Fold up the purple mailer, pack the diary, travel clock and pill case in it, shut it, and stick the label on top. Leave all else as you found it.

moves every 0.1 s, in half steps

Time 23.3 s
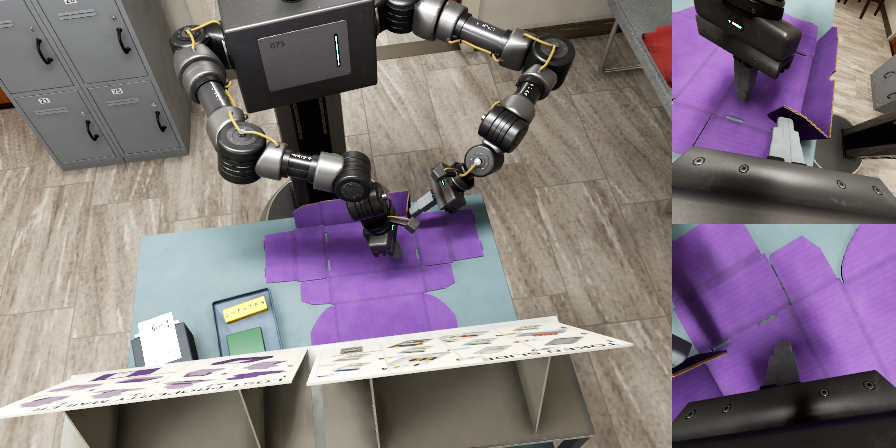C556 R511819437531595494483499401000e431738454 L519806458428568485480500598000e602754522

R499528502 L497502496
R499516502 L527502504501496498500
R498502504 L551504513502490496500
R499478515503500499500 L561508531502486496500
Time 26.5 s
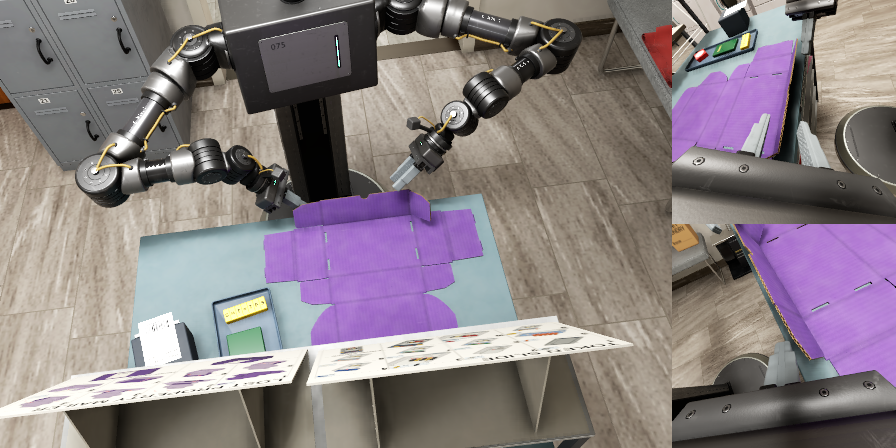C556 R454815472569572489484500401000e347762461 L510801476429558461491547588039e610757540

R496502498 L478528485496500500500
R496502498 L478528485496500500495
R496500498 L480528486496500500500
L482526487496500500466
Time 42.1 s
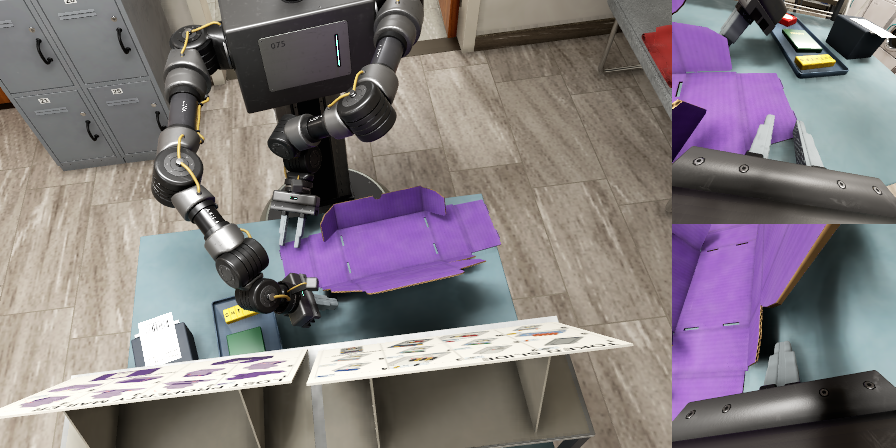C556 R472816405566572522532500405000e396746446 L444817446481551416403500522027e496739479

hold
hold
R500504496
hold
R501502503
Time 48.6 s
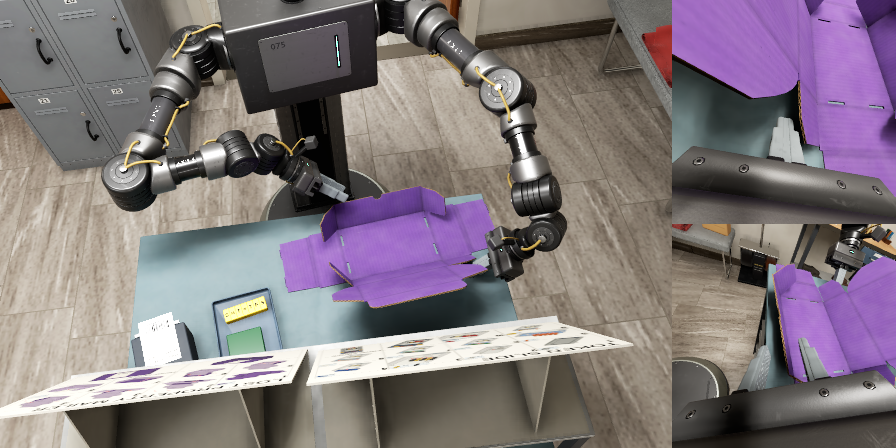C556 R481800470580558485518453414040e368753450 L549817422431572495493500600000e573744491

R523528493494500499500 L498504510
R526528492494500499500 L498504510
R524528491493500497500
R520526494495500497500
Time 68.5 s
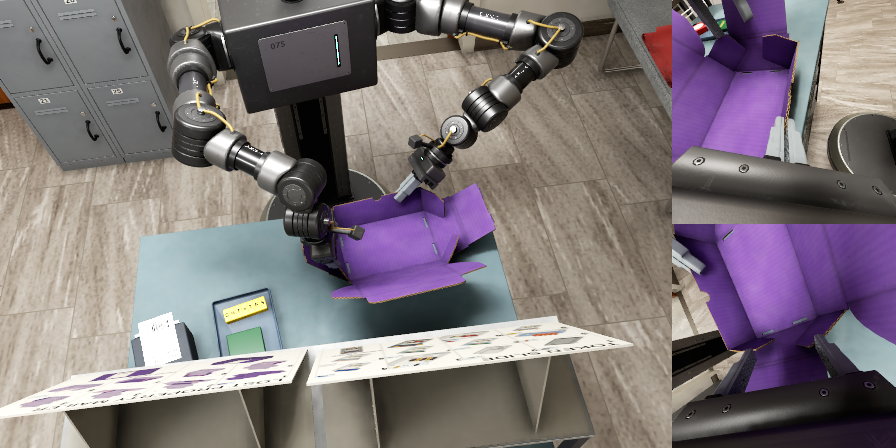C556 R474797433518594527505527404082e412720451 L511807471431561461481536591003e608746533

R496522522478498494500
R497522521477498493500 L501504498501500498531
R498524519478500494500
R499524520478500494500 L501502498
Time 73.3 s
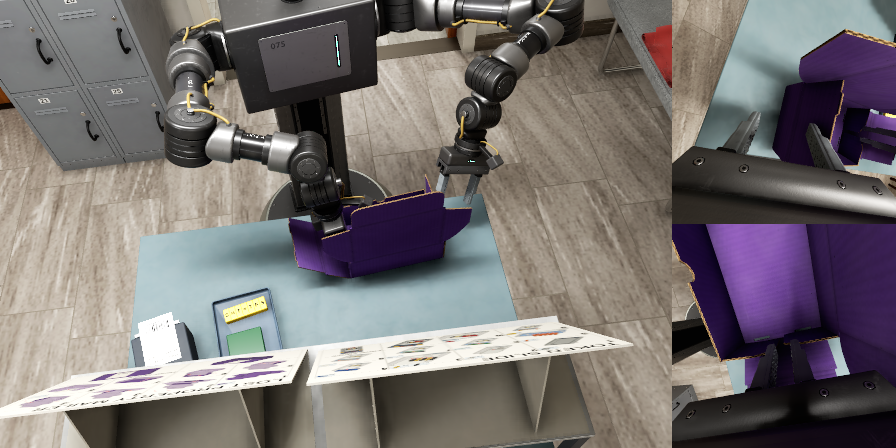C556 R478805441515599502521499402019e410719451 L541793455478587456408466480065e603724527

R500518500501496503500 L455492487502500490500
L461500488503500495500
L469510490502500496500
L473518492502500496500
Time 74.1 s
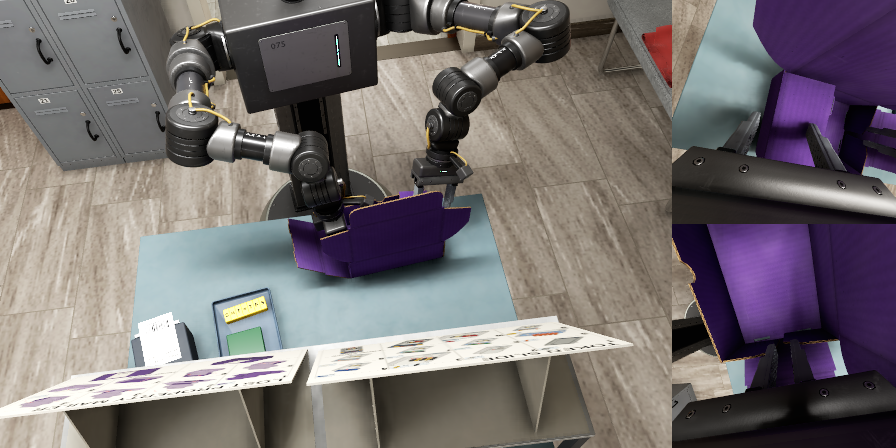C556 R479804441514599503522499402020e410719451 L530798453485589458406474479065e592722512

L487528494502500492493
L489528495504500491500
L491526496502500490486
L495528497503500488500
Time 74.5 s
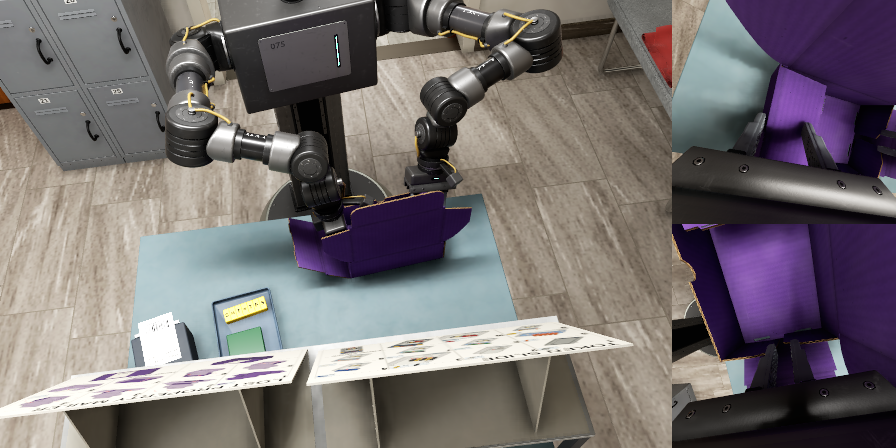C556 R478805441514599502522499402019e410719451 L528803452492591459404482479051e586722506

L495532497504500486504
L494544495505500480500e447502453
L494554495508500473500e428502441
L501548498507500470500e430504447
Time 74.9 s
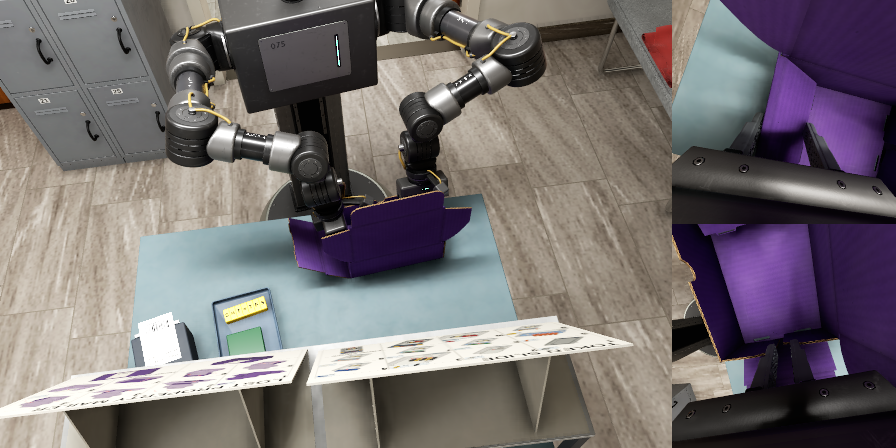C556 R478805441514599502522499402019e410719451 L527811452508593463402499478056e575722496

L506538501506500474494e434496457
L511528501505500480500e448490471
L513518500505500485479e462488482
L512512499e481492493
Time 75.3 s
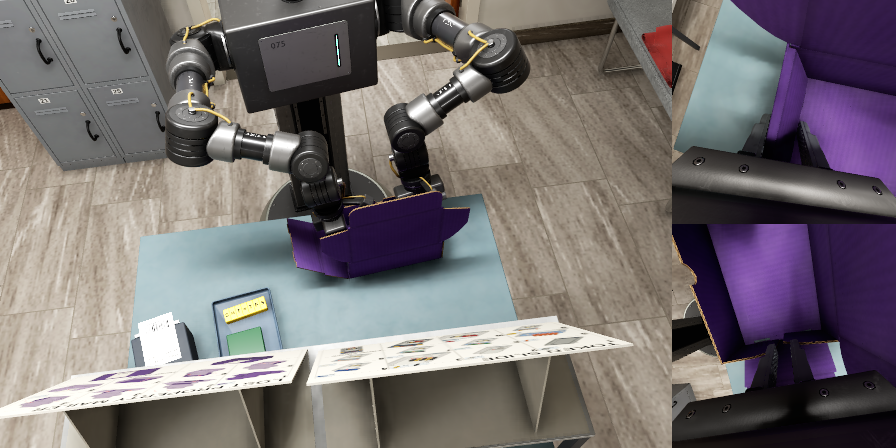C556 R478805441514599502522499402019e410719451 L530815453520592466403513479037e565720490

L505512498501498498490e495500497
L507512499499498502490e512508503
L505512498500500504490
L507512499499498506490
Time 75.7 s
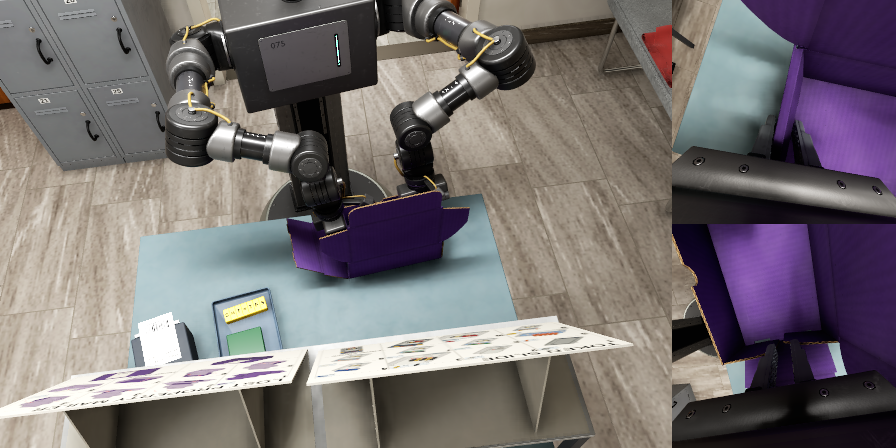C556 R478804441515599502522499402019e410719451 L531815453516592465403509479022e568720492

L505512498498498508490
L505512498499498511490
L505512498500500509492
L505510498500500504494
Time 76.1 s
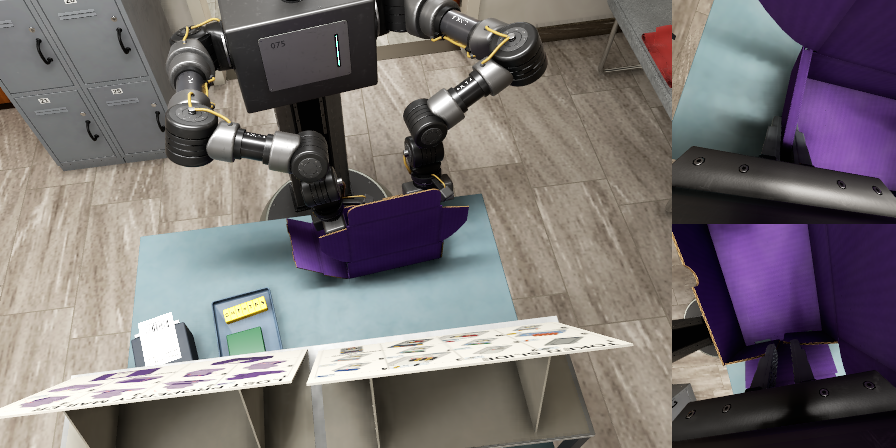C556 R478805441514599502522499402020e410719451 L531816453508593463402500479009e575722496

L504510497500498500495
L504510497501498498495
hold
hold
L504504497500498500510
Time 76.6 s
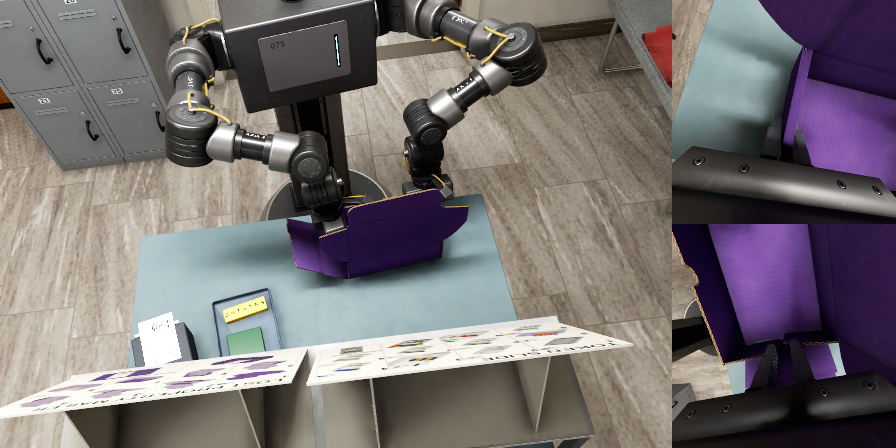C556 R478805441514599502522499402020e410719451 L531816453508593463402500479009e576722496

L506500496500498500507
L505492494499498497500
L503484488494500493500
L507482477490500489500
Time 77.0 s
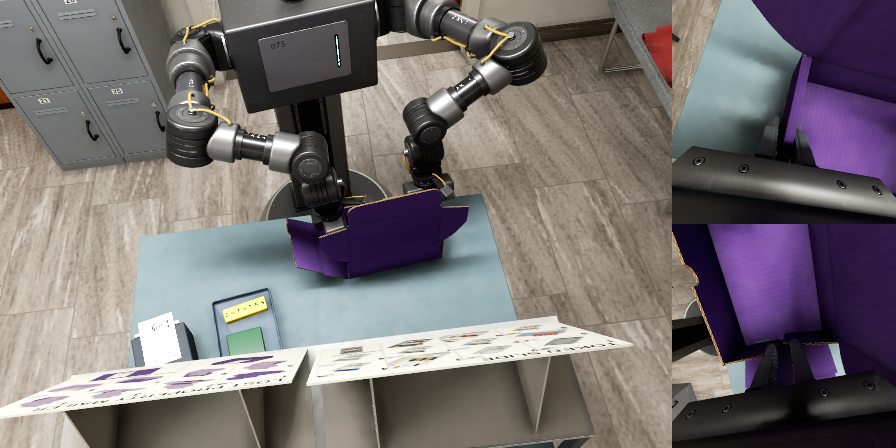C556 R478805441514599503522499402020e410719451 L532814452510592461402502478016e575721496

L510484469485500486500
L512490466483500485500
L510496469485502486492
L507504481492502489500
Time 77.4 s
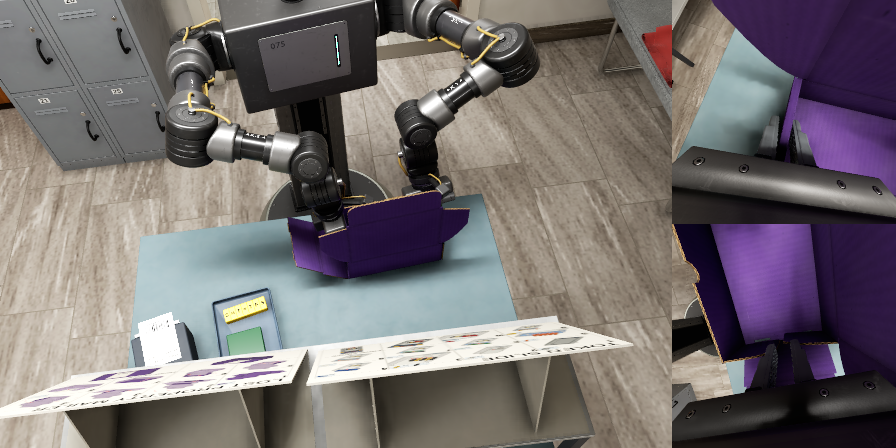C556 R478805441514599503522499402020e410719451 L534811446519585451403509478014e570720493

L505512494
L506518496
L506524496
L506530496500494496495
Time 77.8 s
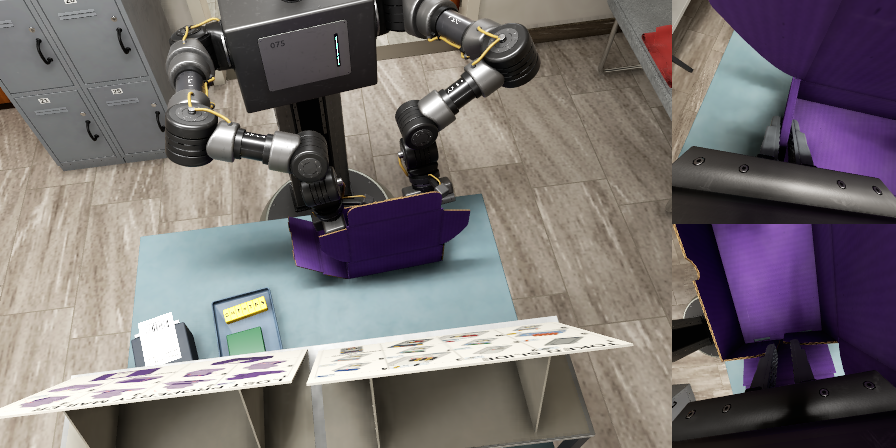C556 R478805441514599502522499402020e410719451 L533811445517585450402509481012e571721494

L506538496
L506544496
L506550496502494492510
R498518499 L506554496502494492503
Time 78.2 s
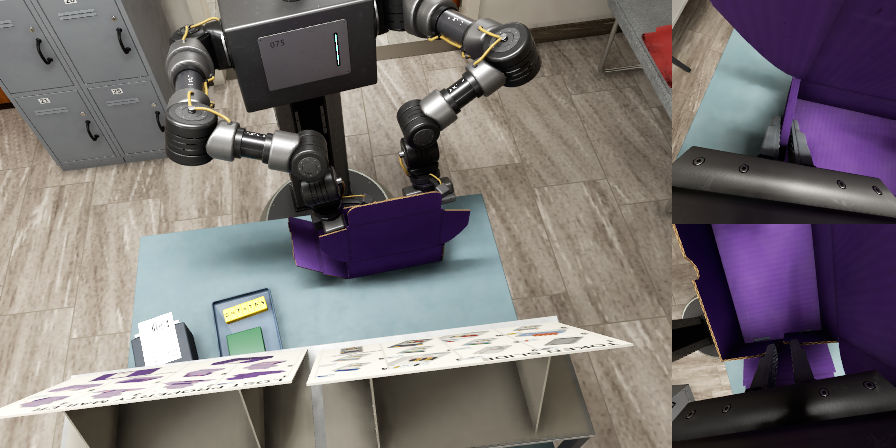C556 R478805441515599501522498402020e411719451 L533811445517584449402508481012e572721494

R498514499 L506556496501494494507
R498500499 L506558496
R497486496 L505528489
R487480494 L506528487
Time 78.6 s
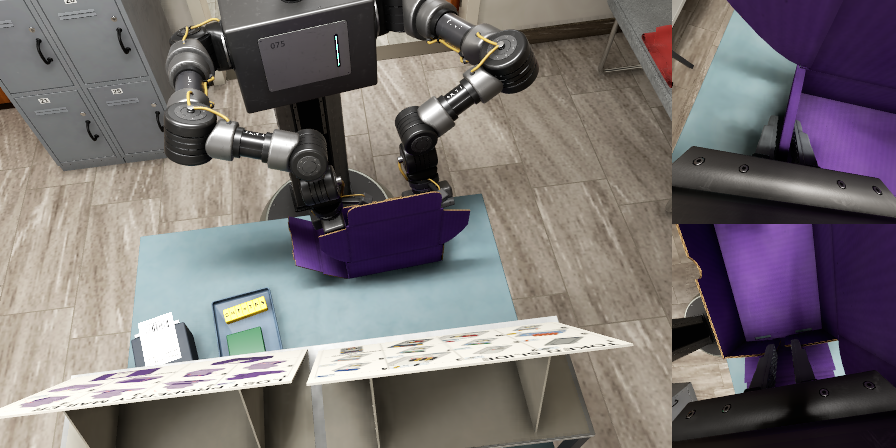C556 R477803441514599502522499402021e410718451 L534816446518586452402510480019e570724492

R476482486
R468496469
R470508452
R485512442
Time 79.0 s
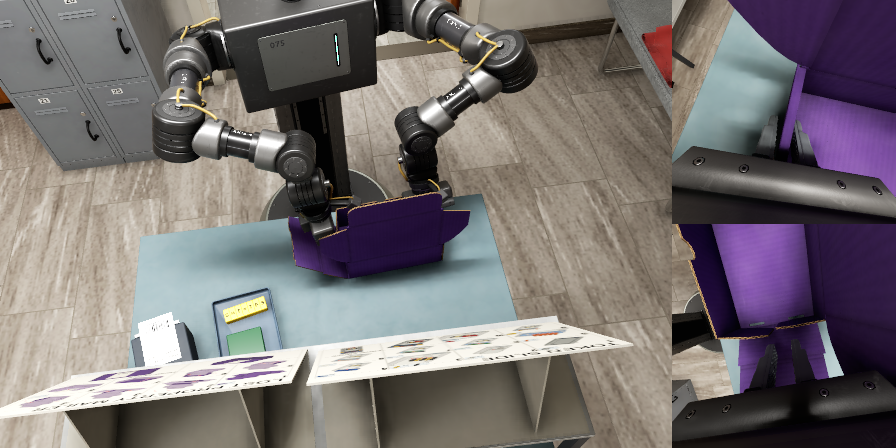C556 R471801436514599503522500402021e405717451 L534816446519586453403510480019e570724492

R501512443 L504524486
R504508464 L504514486
R498500490 L506502487e486494493
R489486523 L505502489e489494495
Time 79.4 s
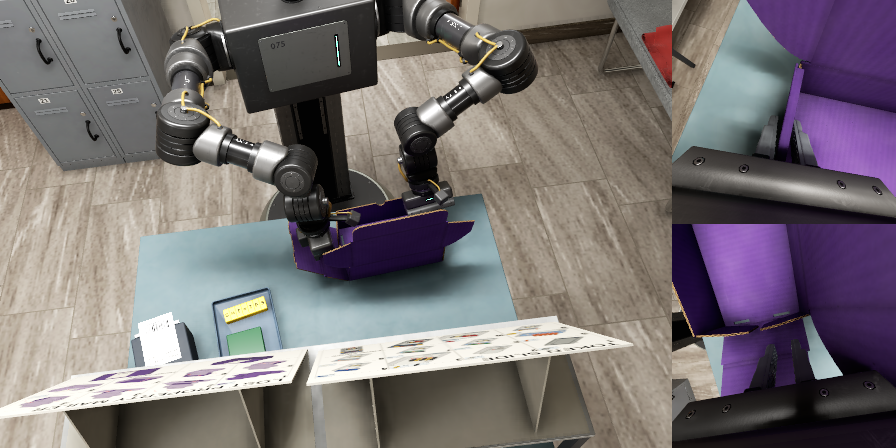C556 R471802429513599503522500402021e406717451 L534815446519586453403510479019e569722492

R482474547501504498500 L503504495493498497490e494504495
R478464541506518492500 L501506498
R475460519513534486500 L501510498
R467466504518546480500
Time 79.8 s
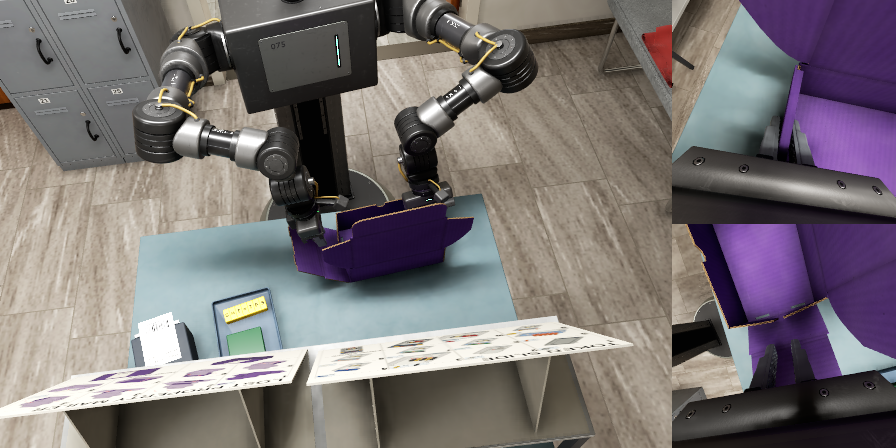C556 R466794437520598505509503400021e394715451 L534815445518585451403509479013e570722492

R456478499522552477500
R449488496523556475500 L504510500496498494495
R448494493523556475503 L504510500496498494504
R447502490523554475500
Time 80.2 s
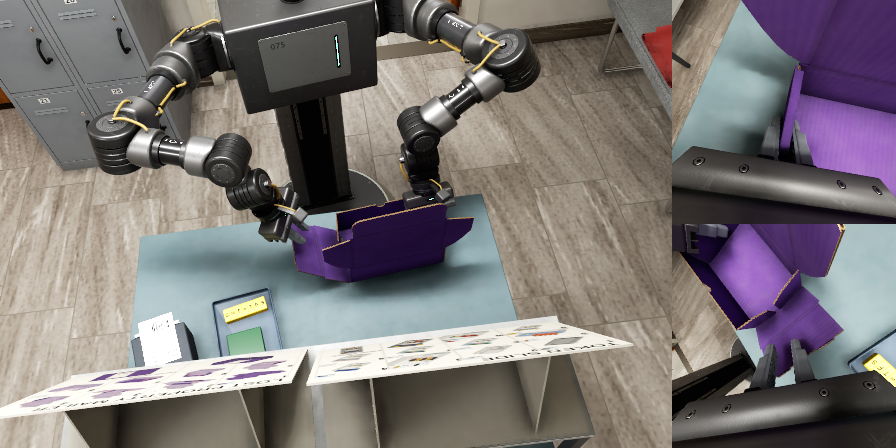C556 R456790436540591508471521407024e370723452 L534815445517586451402507479012e571723493

R446512488523556475500e387550528
R449520487521556475500
R453526487521556475500
R461532488523556475500
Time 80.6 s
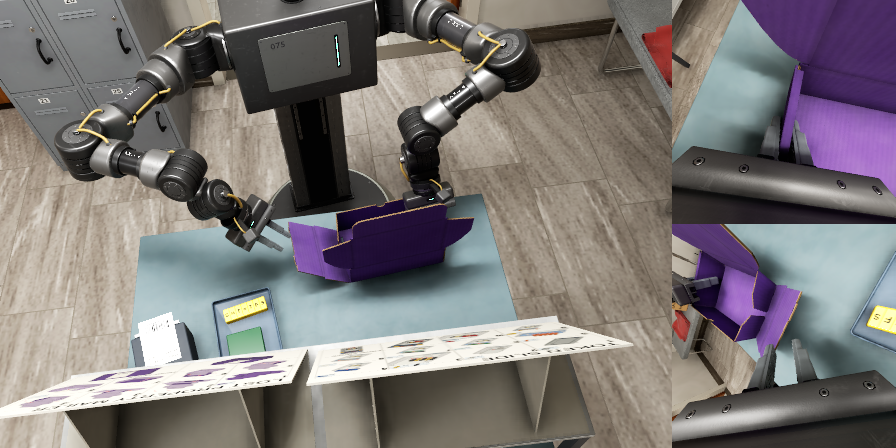C556 R444794434559581501441543431024e347735459 L534815445517586451402507479012e571723493

R471536491523554475500
R484540492521554475500
R495546496520554476500
R511548501518548480500
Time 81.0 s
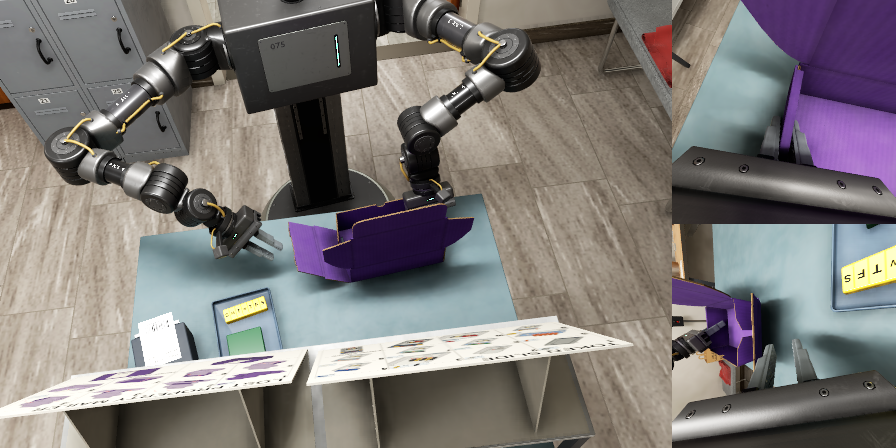C556 R440803432570570486430564467024e335748467 L534815445517586451402507479012e571723493

R522546504514538485500
R518528504507522490500
hold
hold
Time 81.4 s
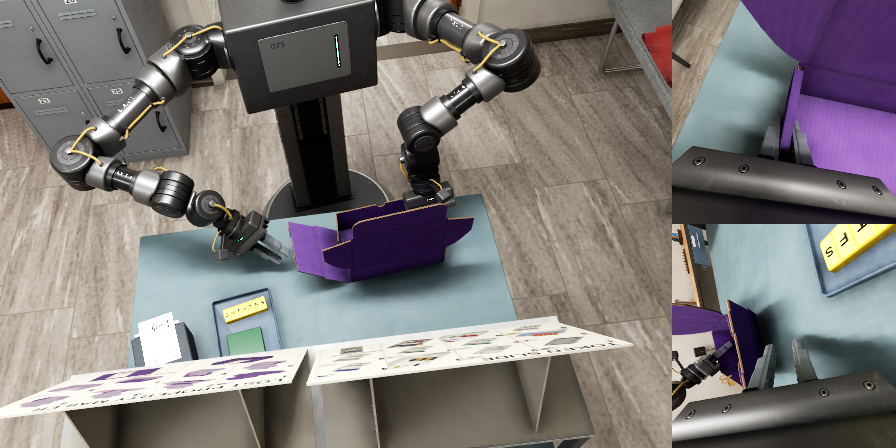C556 R443809433572565477431571485024e334755468 L534815445517586451402507479012e571723493

hold
R501502498
hold
R502502496
R502504496
hold
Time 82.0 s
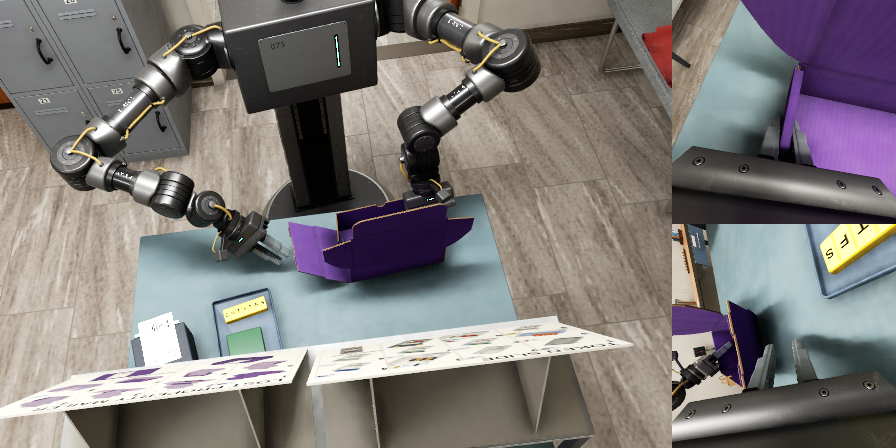C556 R443809433572565477431571485024e335755468 L534815445517586451402507479012e571723493

hold
hold
R503492493
R508486488500502500500
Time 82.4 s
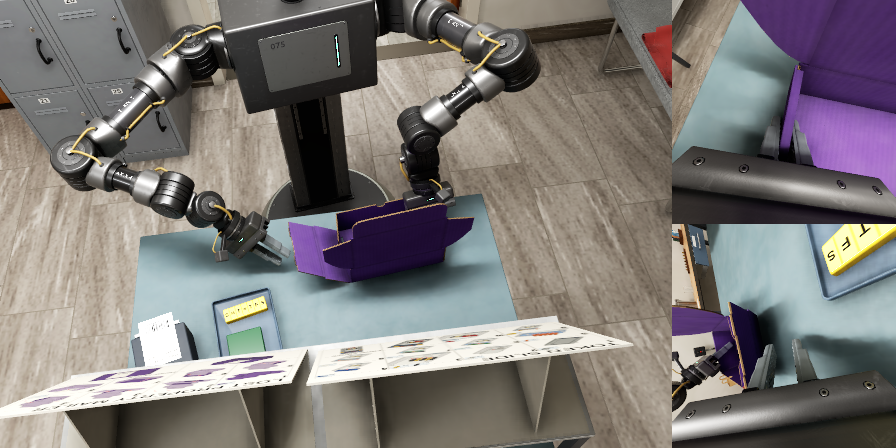C556 R444808432572565477431571485024e335755468 L534815445517586451402507479012e571723493

R519488493e518488486
R528492502500500500503
R533490505499500502500
R534486507500500504509
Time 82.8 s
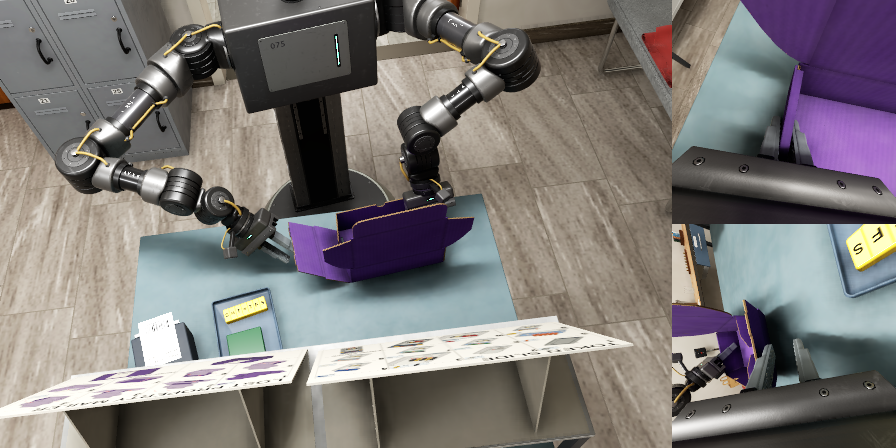C556 R450805432571566477430570485033e339753464 L534815445517586451402507479012e571723493

R529480505499500511500
R524474505498500514506
R522474504496500518500
R523478502495500520507
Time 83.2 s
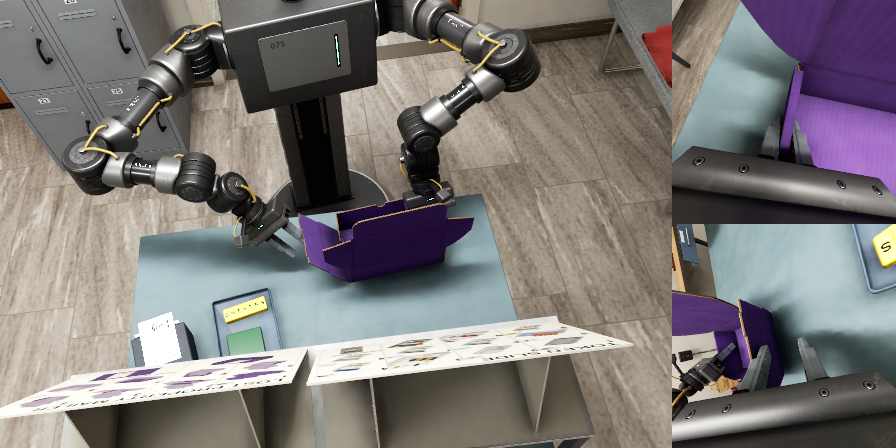C556 R455800434564573475423562483045e348746458 L534815445517586451402507479012e571723493

R525480503495500520500
R525480503496500518506
R527482504498500519500
R529484505498500519507
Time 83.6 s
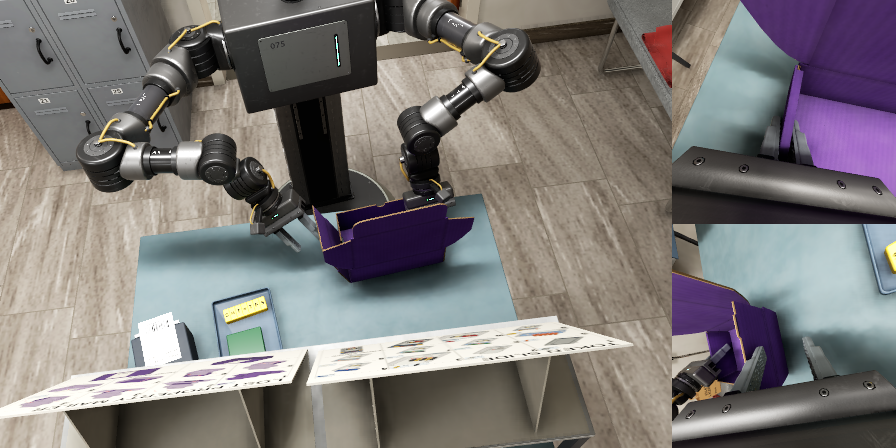C556 R461796435553580473415550482058e361736452 L534815445517586451402507479012e571723493

R529488505496500518500
R531490506496500518506e572452488
R531492506496500518500
R533492505496500518500
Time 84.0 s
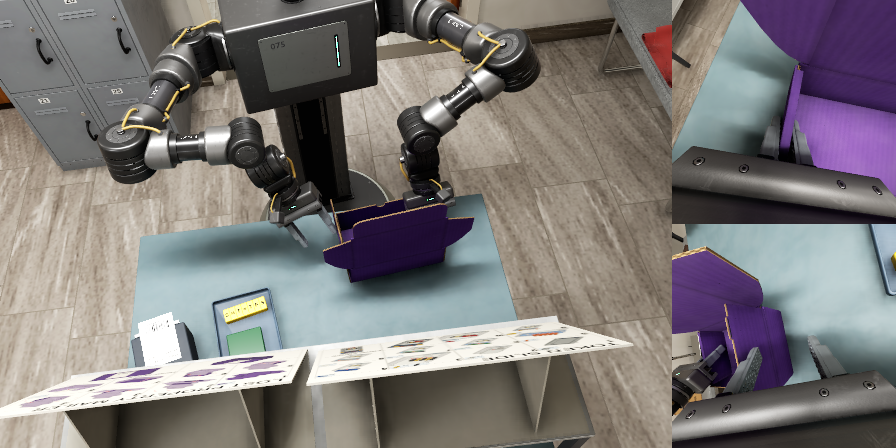C556 R467794436542586470409537480065e376727449 L534815445517586451402507479012e571723493

R539494507498500514500
R545494508499500511500
R540502508499500506500
R537512506498500504500
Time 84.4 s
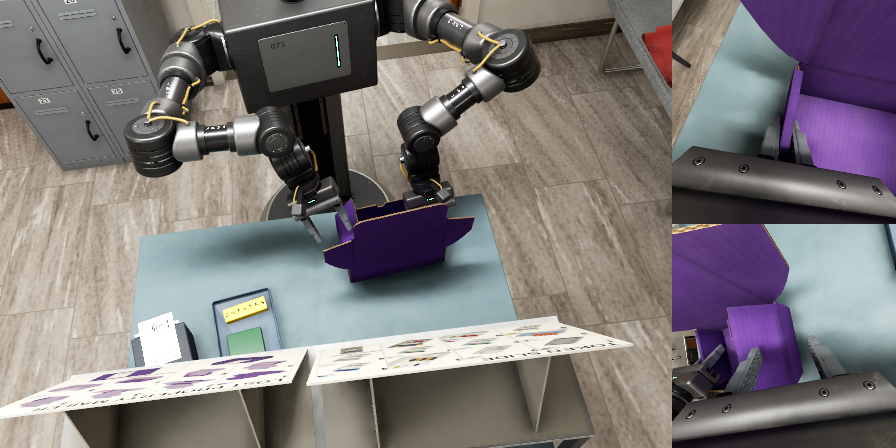C556 R475793438535588469407530480064e391722449 L534815445517585451403507479012e571723493

R531522506498500504500 L504510497
R529526505500500504500
R522530504500500504500
R518532504499500506495
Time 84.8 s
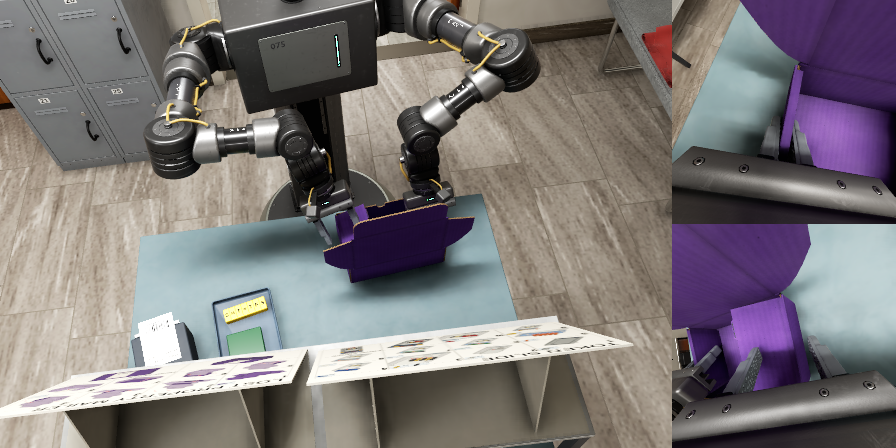C556 R480799439531589468405526480065e400724449 L534815445517585451403507479012e571723493

R514532502498498510500
R513530502498498513487e541494506
R509532500498500514500e547492509
R506534501497500516504e552490512
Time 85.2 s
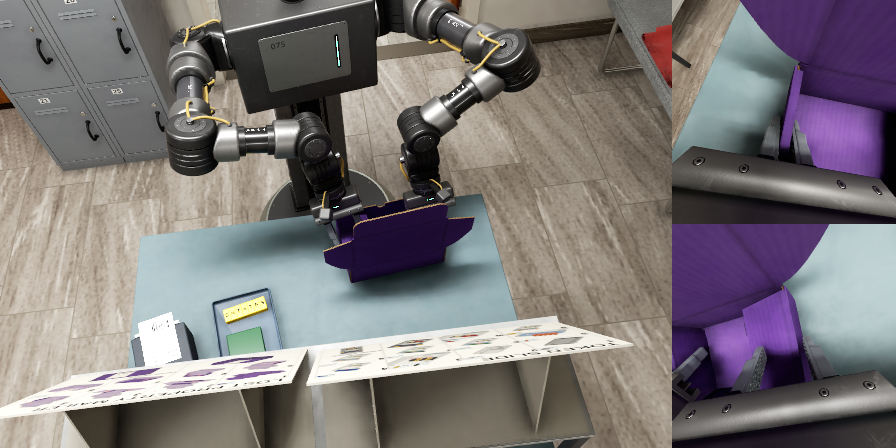C556 R483805440523591466404516479052e410724450 L534815445517585451403507479012e571723493

R504544500496500522500e568484519
R503550499495500529500e583486526
R499546497493500530500e580496527
R493536497493500528493e571498527
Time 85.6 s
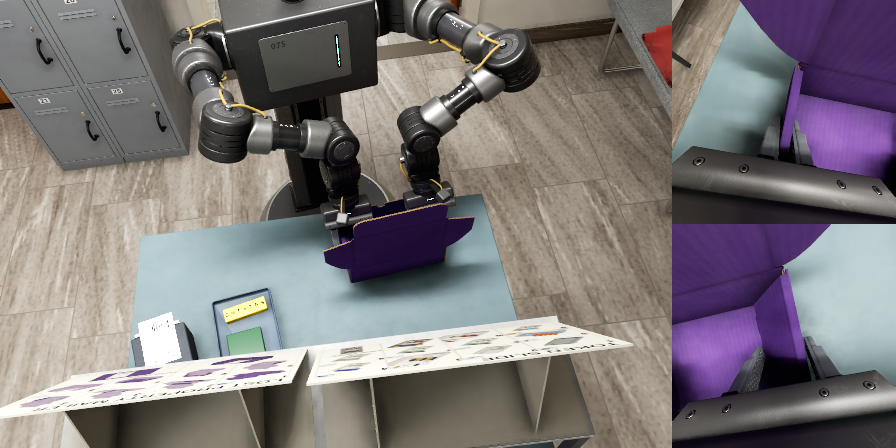C556 R483814440504593462402496479056e426722455 L534815445517586451403507479012e571723493

R488522497496500522500e550498521
R485512495497500516479
R485508495
R495508497499500502490
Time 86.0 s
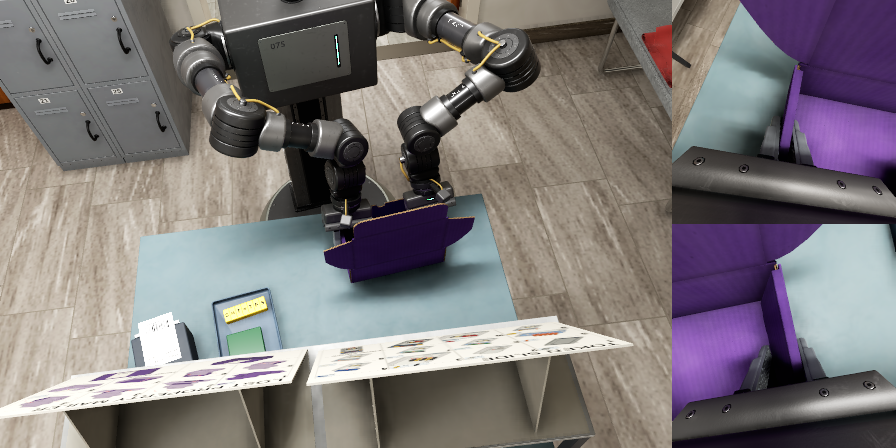C556 R480816439497592461403487479034e432722457 L534815445517586451403507479012e571723493

R493508497501500498490
R493510497502500496490
R494510499503502495490
R494510499502502492490
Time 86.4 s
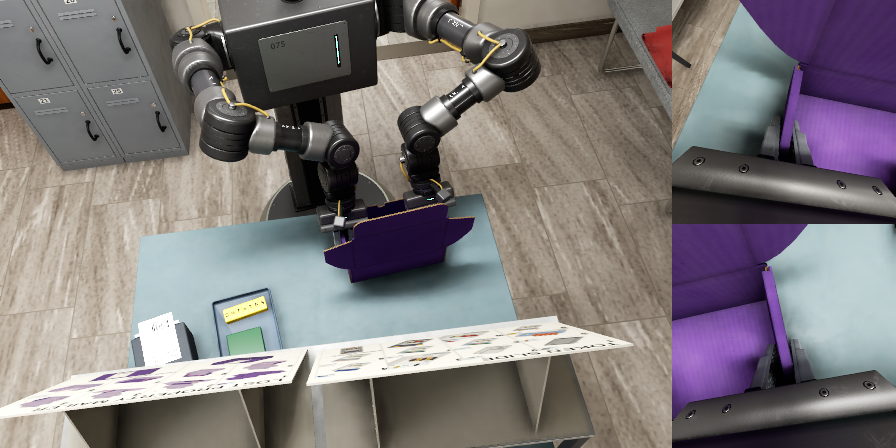C556 R479816439502592462402494479018e427722455 L534815445517586451403507479012e571723493

R495508497502500490490
R495508497504500491492
R496508498502502496494
R498508499502502501495
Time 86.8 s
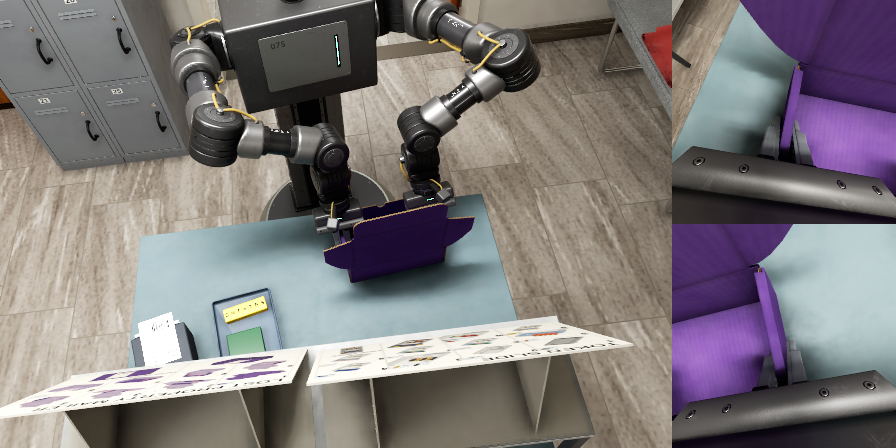C556 R479816439508593463402500479009e422722453 L534815445517586451403507479012e571723493

hold
hold
R498502499502500501510 L503510488
R499498497500500500507 L504510482497500492500
R501490494497500501500 L506510483
